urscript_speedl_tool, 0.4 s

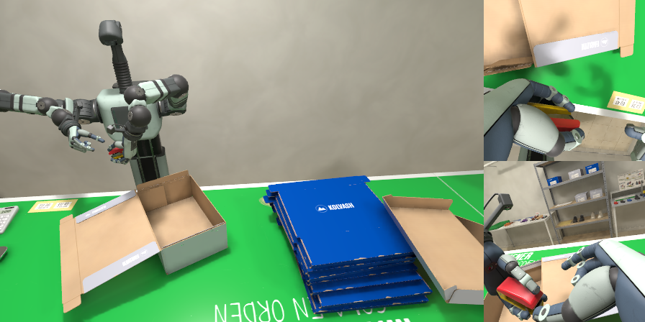R -519 467 875, 91 41 -8, -7 -5 -100, 38, tips 13 4 104, 13 73 105, 5 37 63, -8 34 56. L -468 498 868, -91 32 27, -29 -94 15, 25, tips 12 -25 103, 20 -59 105, 3 -67 105, -13 -58 102. Base. Camera 766, -1 53 85, 100 1 0

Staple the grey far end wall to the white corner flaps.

speedl(in_tool([-0.013, -0.016, 0.059, -0.14, 0.20, -0.03]), a=5) # right
rq_move(189) # right
set_thumb([0.003, 0.026, -0.003]) # right
set_index([0.003, -0.025, -0.003]) # right
set_middle([0.000, 0.000, -0.005]) # right
set_ring([0.000, -0.001, -0.004]) # right
speedl(in_tool([0.000, 0.000, 0.000, 0.00, 0.00, 0.00]), a=5) # left
rq_move(222) # left
set_thumb([0.000, 0.000, 0.000]) # left
set_index([0.000, 0.000, 0.000]) # left
set_middle([0.000, 0.000, 0.000]) # left
set_ring([0.000, 0.000, 0.000]) # left
set_base([0.000, 0.000, 0.000])
